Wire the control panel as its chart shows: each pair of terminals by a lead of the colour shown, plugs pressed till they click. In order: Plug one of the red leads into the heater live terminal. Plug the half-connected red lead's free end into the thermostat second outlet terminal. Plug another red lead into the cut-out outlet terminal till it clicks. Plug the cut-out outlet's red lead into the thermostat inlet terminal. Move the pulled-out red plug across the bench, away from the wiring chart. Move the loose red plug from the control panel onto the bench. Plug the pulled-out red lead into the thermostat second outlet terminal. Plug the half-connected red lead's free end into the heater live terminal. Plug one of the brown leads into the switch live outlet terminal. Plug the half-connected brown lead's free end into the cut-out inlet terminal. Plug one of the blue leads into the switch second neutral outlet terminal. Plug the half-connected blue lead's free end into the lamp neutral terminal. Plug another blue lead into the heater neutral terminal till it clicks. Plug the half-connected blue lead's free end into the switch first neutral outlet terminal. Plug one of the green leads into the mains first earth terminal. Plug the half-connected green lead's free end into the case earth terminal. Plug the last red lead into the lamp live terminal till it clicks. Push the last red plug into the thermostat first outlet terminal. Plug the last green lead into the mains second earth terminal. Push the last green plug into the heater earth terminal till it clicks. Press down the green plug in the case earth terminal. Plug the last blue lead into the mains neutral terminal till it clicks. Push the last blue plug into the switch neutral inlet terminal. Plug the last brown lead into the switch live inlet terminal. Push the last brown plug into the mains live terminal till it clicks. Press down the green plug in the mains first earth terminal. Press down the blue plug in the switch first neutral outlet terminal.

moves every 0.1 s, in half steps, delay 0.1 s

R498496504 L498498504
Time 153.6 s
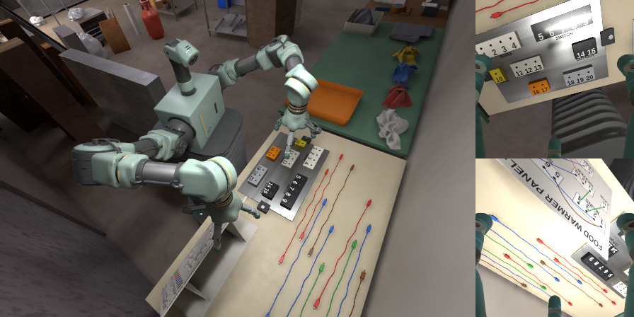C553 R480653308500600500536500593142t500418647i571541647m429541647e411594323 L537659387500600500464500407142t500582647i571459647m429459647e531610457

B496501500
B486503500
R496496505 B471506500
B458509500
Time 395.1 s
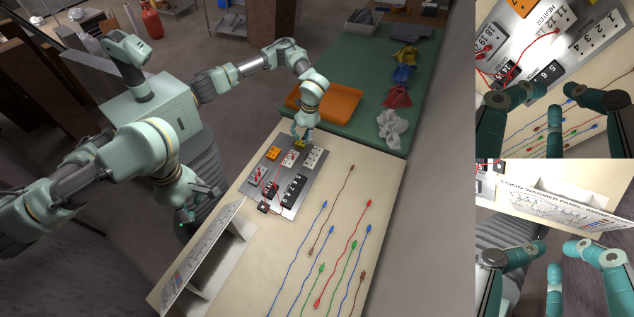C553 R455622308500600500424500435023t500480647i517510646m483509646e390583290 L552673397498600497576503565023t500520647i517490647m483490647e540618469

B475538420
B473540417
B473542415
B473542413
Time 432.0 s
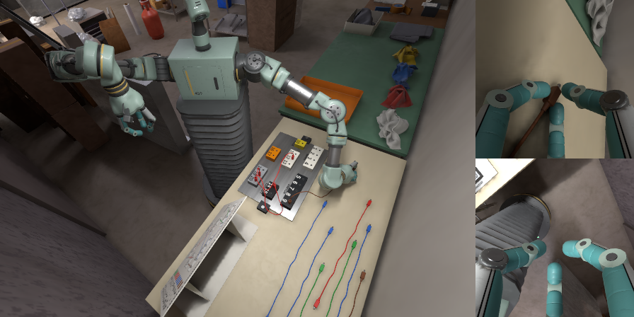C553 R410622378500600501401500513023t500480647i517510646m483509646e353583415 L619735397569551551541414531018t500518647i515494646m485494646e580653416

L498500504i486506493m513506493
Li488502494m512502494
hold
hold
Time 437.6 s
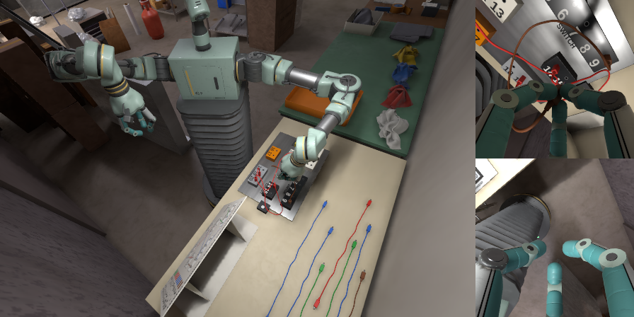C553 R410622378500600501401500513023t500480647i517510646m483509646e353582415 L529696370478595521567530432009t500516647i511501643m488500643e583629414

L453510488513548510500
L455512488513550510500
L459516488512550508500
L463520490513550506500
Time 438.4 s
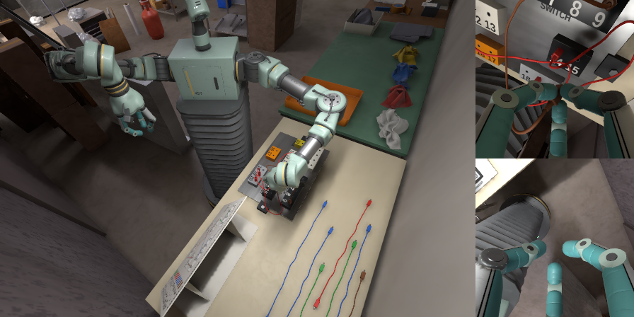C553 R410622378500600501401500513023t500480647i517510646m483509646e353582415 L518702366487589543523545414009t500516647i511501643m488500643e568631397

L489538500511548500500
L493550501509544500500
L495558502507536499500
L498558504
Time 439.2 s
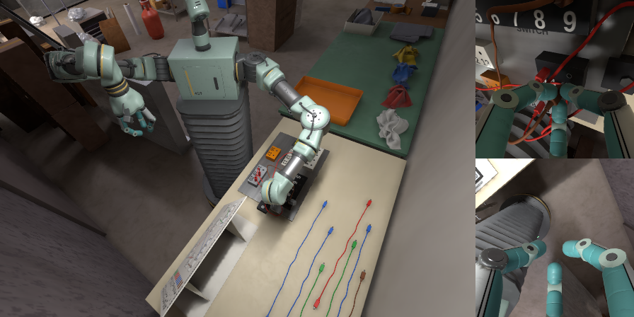C553 R410622378500600501401500513023t500480647i517510646m483509646e353582415 L517717366502586551494551414009t500516647i511501643m488500643e555637388

hold
hold
L497504501503500499500
L496510498508500497500
L495514498511500496500
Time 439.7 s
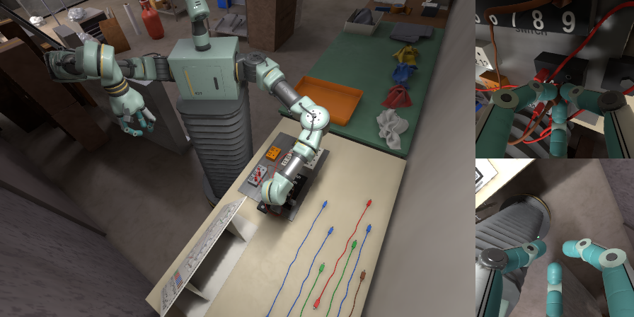C553 R410622378500600501401500513023t500480647i517510646m483509646e353582415 L517718366502586552494552415009t500516647i511501643m488500643e555637388

L495514498511500496500
L496510498
L499508502504500500500
L499504502
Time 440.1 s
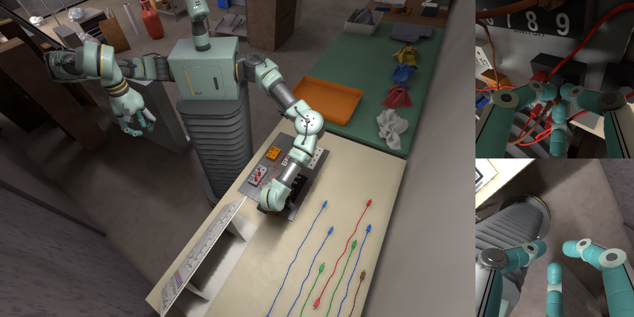C553 R410623378500600501401500513023t500480647i517510646m483509646e353582415 L517720365504583556495556418009t500516647i511501643m488500643e550639386

L500504504
L500506504
L498508504
L499510502
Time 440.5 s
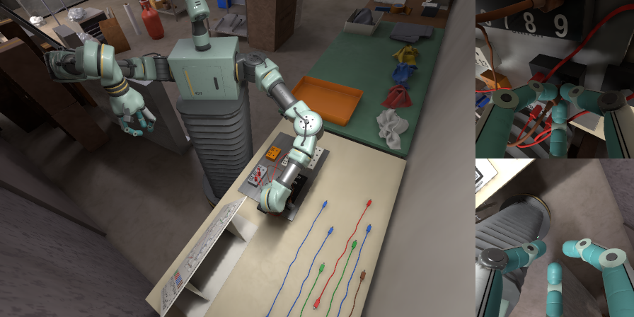C553 R410622378500600500401500513023t500480647i517510646m483509646e353582415 L517721366504582557494557418009t500516647i511501642m488500643e549640385

L499510502
R499498502
hold
hold
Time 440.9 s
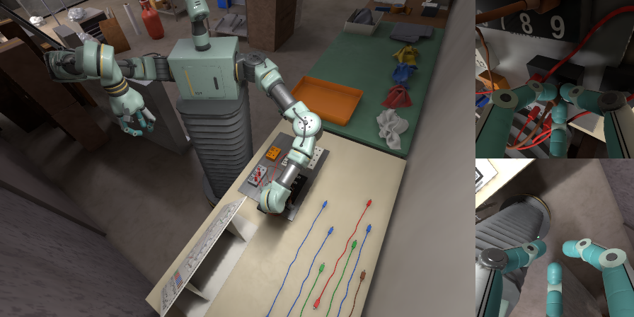C553 R410622378500600500401500513023t500480647i517510646m483509646e353582415 L517722365504582557494557418009t500516647i511500642m488500643e549641385

hold
L501508507
L503512508
L505514509
L505514509
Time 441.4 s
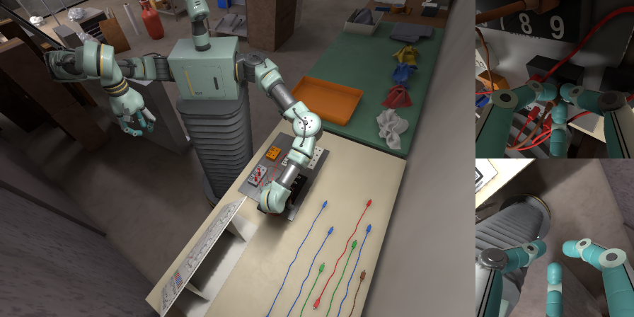C553 R410622378500600501401500513023t500480647i517510646m483509646e353582415 L517722366503582557494557418009t500516647i511500642m489500643e549641385

L503514508
L504514506
L504514506
hold
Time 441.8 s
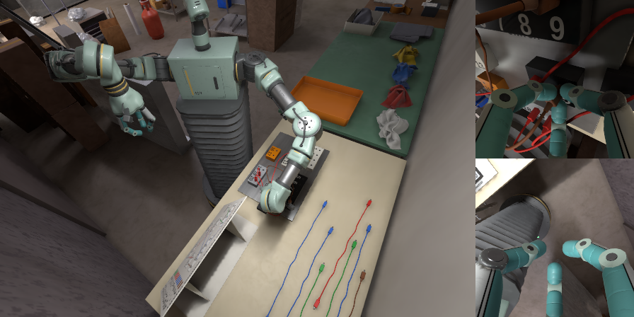C553 R410622378500600500401500513023t500480647i517510646m483509646e353582415 L517723366503582557494557418009t500516647i511500642m489500643e549642385

hold
Lt500501501
Lt500505501i506492505m495493504
L502500505t500506501i509490506m491490505
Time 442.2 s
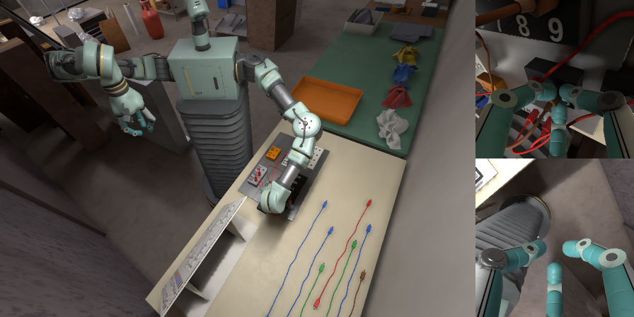C553 R410622378500600501401500513023t500480647i517510646m483509646e353582415 L517724366503582557494557418009t500515646i511500642m489500643e549642385

L502494505t500507501i510489506m490489505
L502484501t500508502i507490504m495492503
L501476494t500508502i504492502m500498500
L499456487t500506501i502494500m503501499
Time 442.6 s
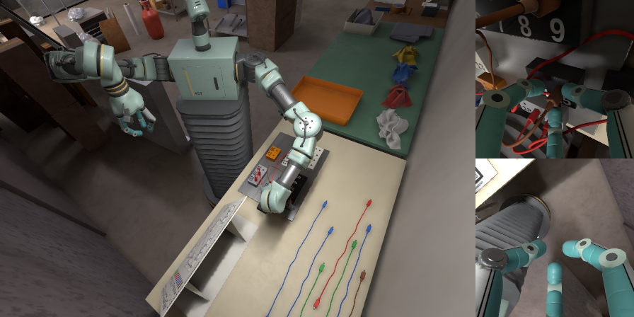C553 R410622378500600501401500513023t500480647i517510646m483509646e353582415 L517723366504582557494557418028t500519646i520488648m480488648e549642385

L497432483t500501501i500497500
L497406488t500497500i499499499
L498388495i498502499
L499376502i497505499
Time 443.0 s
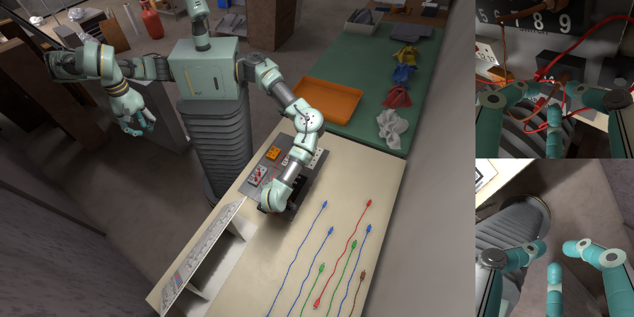C553 R410622378500600501401500513023t500480647i517510646m483509646e353582415 L517713363504582557494557418028t500521647i520485648m483490647e549636385

L500372509i497505499
L500376515
L501386518
L499400517
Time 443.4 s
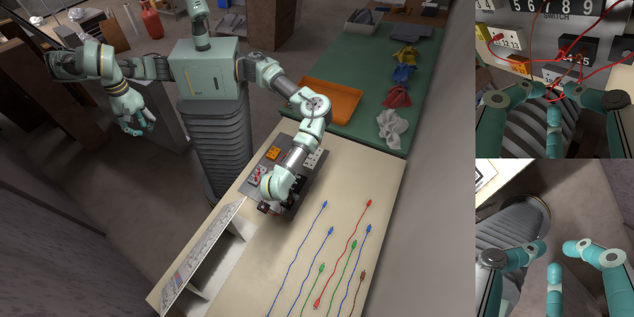C553 R410622378500600501401500513023t500480647i517510646m483509646e353582415 L517694364504583556494556418024t500520647i518490647m483490647e553624386

L500416515
L499436513
L500452511
L499470508
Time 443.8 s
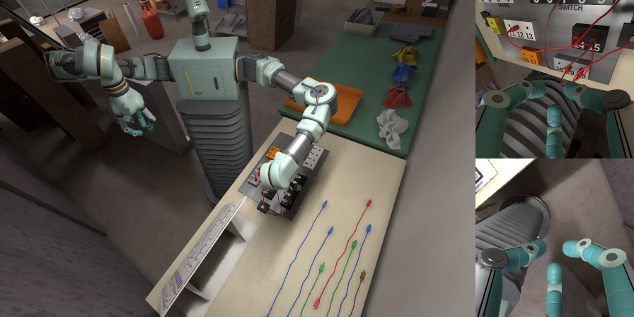C553 R410622378500600501401500513023t500480647i517510646m483509646e353582415 L517681366504583556494556418024t500520647i517490647m483490647e555616389

hold
L498492504
hold
hold
B502498502
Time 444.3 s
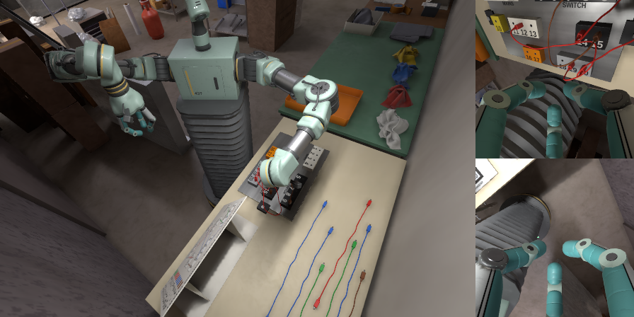C553 R410622378500600501401500513023t500480647i517510646m483509646e353582415 L517678366504582557494557418024t500520647i517490647m483490647e555614389

B508493508
B517486518
B527479528
B535472537
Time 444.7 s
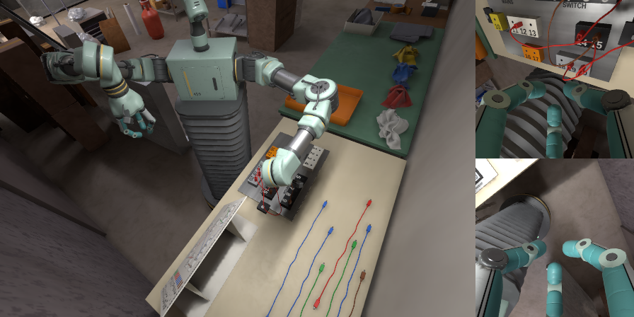C553 R410622372500600500400500509023t500480647i517510646m483509646e351583405 L518678365501583556498556417024t500520647i517490647m483490647e553614388

B542466544
B548462549
B551460553
B553459554
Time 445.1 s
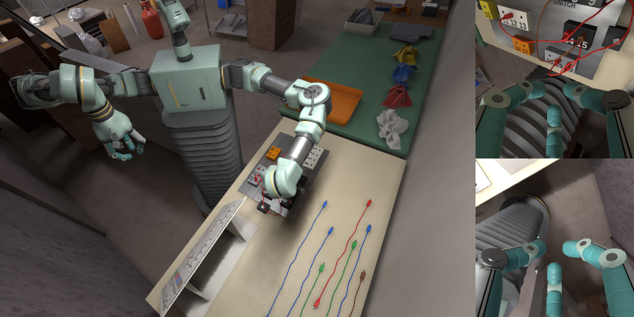C553 R407623351500600501400500497023t500480647i517510646m483509646e346583383 L515678357495582557508557418024t500520647i517490647m483490647e549614386

B552460554
B550462552
B546465548
B540468542
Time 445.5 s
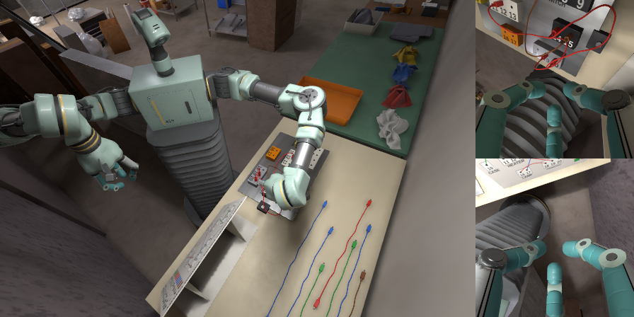C553 R410623324500600501402500480023t500480647i517510646m483509646e345582340 L516678347485582555521557421024t500520647i517490647m483490647e545614382

B532474534
B523480525
B515488515
hold
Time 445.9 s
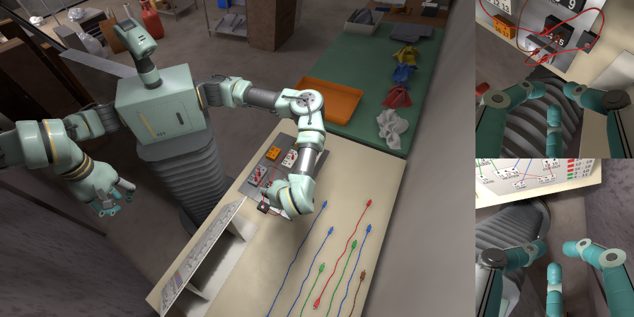C553 R412623312500600501404500473023t500480647i517510646m483509646e346582325 L516678343481582554527557422024t500520647i517490647m483490647e543613380

hold
hold
hold
hold
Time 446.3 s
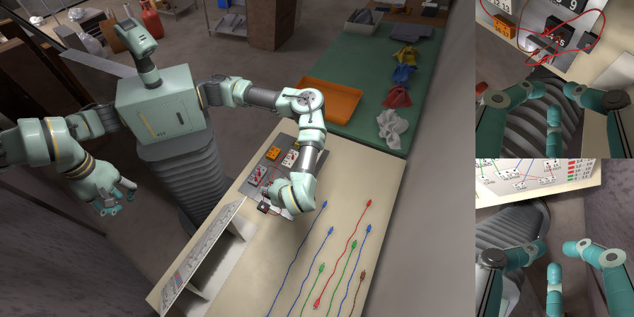C553 R414622313500600500404500473023t500480647i517510646m483509646e346582323 L517678344481582553527557422024t500520647i517490647m483490647e543613380

hold
hold
hold
hold
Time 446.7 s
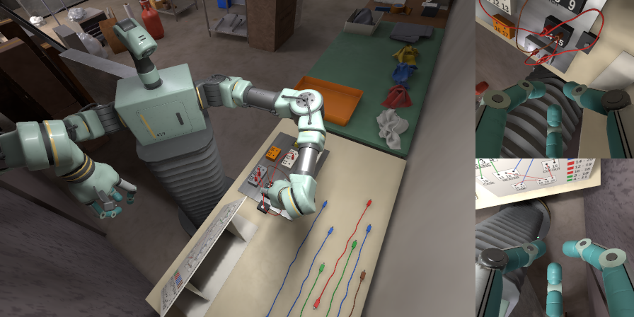C553 R413623311500600501404500473023t500480647i517510646m483509646e346582323 L516678343481582554527557422024t500520647i517490647m483490647e542614379

hold
hold
hold
hold
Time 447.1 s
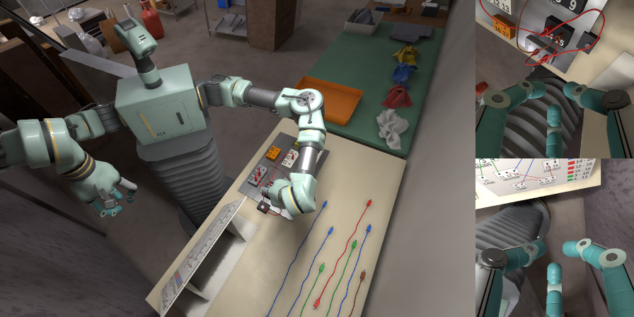C553 R413622312500600500404500473023t500480647i517510646m483509646e346582323 L516678343481582553527557422024t500520647i517490647m483490647e542614380

L511502503494490497500t500498499i497502499m502501499
L525508507486480494500t500494498i492504497m507504497
L536512510478468490500t500497498i496502498m503502498
L543516512475464488500t500494497i492504496m508505496
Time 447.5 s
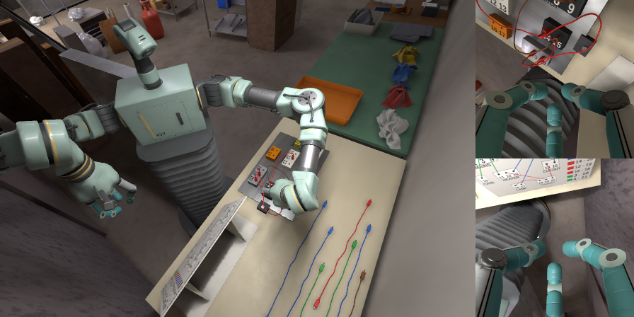C553 R413622311500600501404500473023t500480647i517510646m483509646e346582323 L519680343479585547535552422014t500516645i512493645m487492645e545615384

L543516512474460486500t500502502i503499502m498499502
L545518511475460485500t500502502i504498502
L543518509475458482500
L542516508475458482500
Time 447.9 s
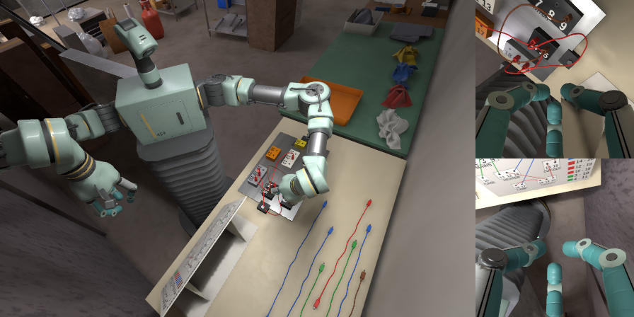C553 R414622312500600500404500473023t500480647i517510646m483509646e346582323 L527683344478593530555538426017t500517647i514492646m486492646e552618396

L541516509477458481500
L541516509478460479500
L542516510480460478500
L541516509481460476500
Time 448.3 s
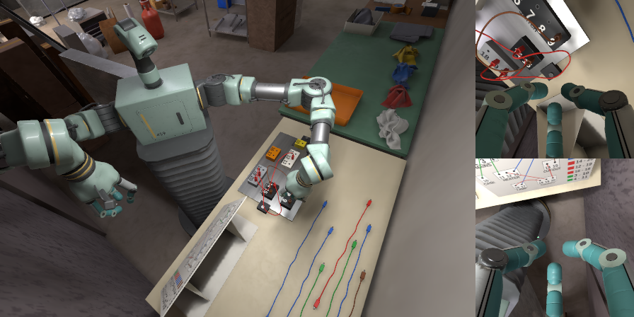C553 R414622312500600500404500473023t500480647i517510646m483509646e346582323 L534686345483598514574522437018t500517647i515491646m486492647e555621406

L541516509483458475500
L541518509484458474500
L539518507484458474500
L539518507486460472500
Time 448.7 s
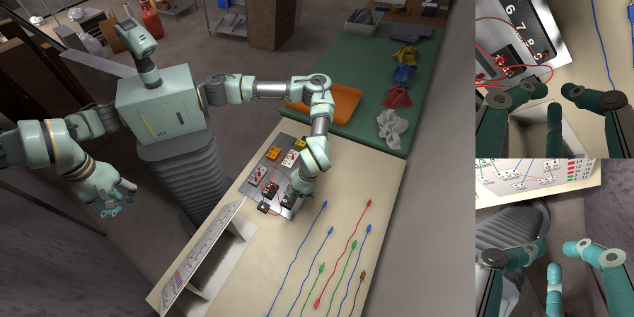C553 R414622312500600500404500473023t500480647i517510646m483509646e346582323 L540689346493600504587508452018t500517647i515491646m486492647e557623412

L539518507489460473500
L539518507490460471500
L539518507491458470500
L539520507493458469500
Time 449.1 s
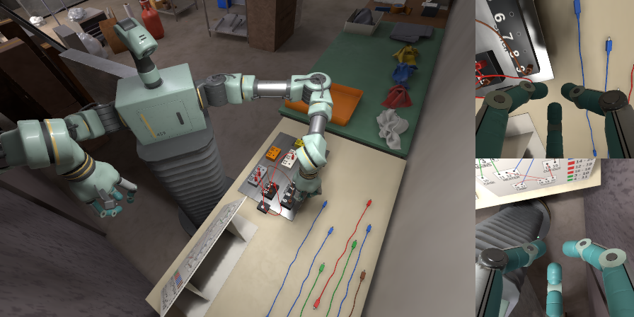C553 R413622312500600500404500473023t500480647i517510646m483509646e346582323 L547693346508600498596492472018t500517647i515491646m486492647e558625416

L538520506494458470500
L538522506497460470500
L537524504497460470500
L537526504500460470500
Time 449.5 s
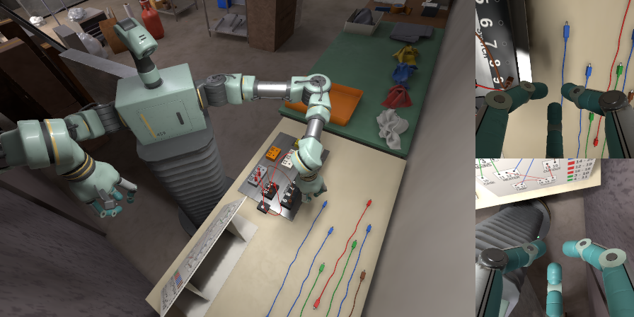C553 R413622312500600500404500473023t500480647i517510646m483509646e346582323 L554696347524597499597476494018t500517647i515491646m486492647e558626416

L534528504501460469500
L532530503504460469500
L530534503504458469500
L528536501507458469500
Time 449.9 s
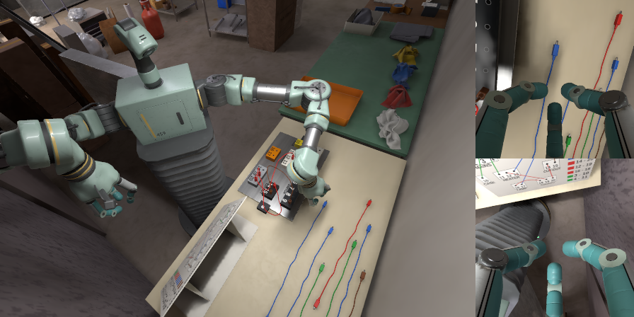C553 R413622312500600500404500473023t500480647i517510646m483509646e346582323 L561701348539592507590460515018t500517647i515491646m486492647e557628410

L524538503508458471500e477516424
L521540502511460471500
L517542501511460471500
L511546501513460472500e460528409
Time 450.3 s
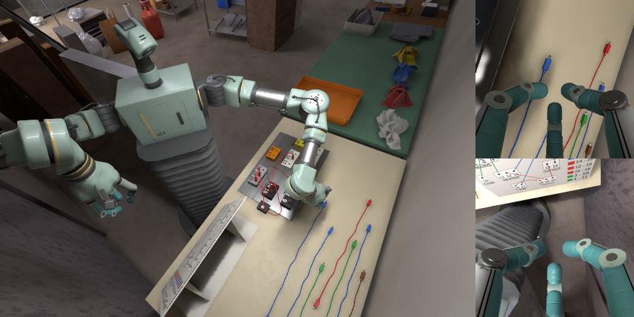C553 R414622312500600500404500473023t500480647i517510646m483509646e347582323 L565708348550584521578446532018t500517647i515491646m486492647e554630400

L507546499514460474500e453530404
L504548499515458475500e446538403
L501548499517460474500
L499548499518460475500
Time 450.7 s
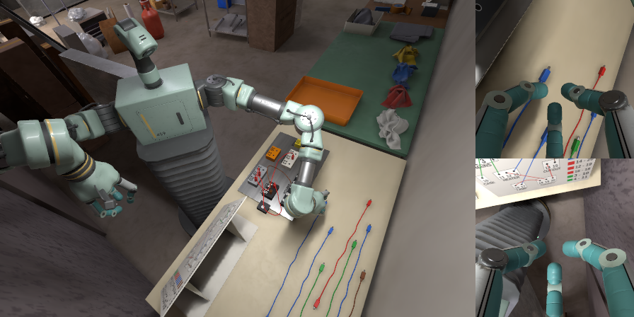C553 R413622312500600500404500473023t500480647i517510646m483509646e347582323 L567716348554573542558431544018t500517647i515491646m486492647e545636383

L499550499519460477500
L497548497519460480500
L496546498516468482500
L494538500512478489500
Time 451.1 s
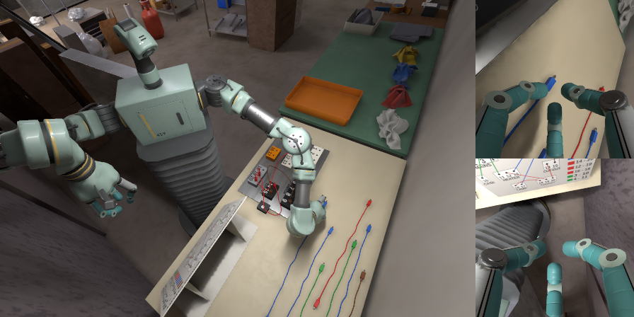C553 R413622312500600500404500473023t500480647i517510646m483509646e347582323 L567723348552562559541421546018t500517647i515491646m486492647e537644373

L496526501507488493500
hold
hold
hold
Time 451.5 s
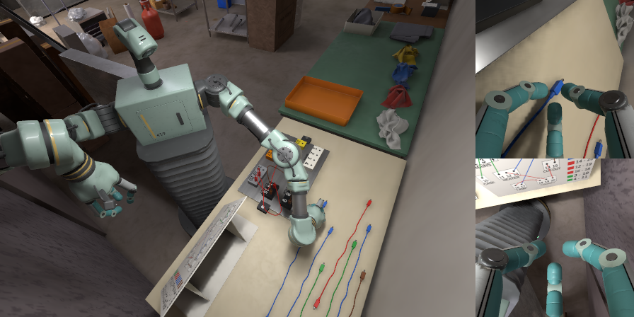C553 R413622312500600500404500473023t500480647i517510646m483509646e346582323 L567728348549557566535418545018t500517647i515491646m486492647e529653367

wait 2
L512502510t500501500m499499500
L529508520497500500500
L547518528
L552526531496500501500
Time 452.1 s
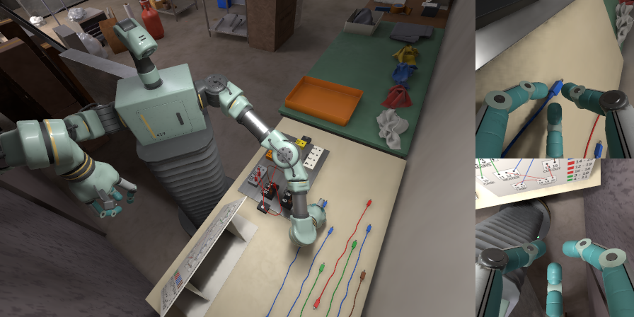C553 R413622311500600501404500473023t500480647i517510646m483509646e346582323 L570729349549557565535418546019t500518647i515491646m485491647e530654368

L541530525
L523530517
L507520507
hold
